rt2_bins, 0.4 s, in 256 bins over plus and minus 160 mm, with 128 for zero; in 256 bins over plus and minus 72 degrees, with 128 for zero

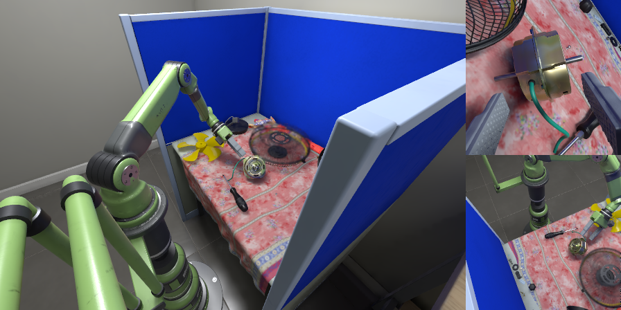R 442 107 94, 29 -77 -56, -36 -64 68, 74. Camera 47 -410 646, 42 63 -65, 83 -56 0

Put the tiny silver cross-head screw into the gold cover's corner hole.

0 128 129 129 128 128 128 74
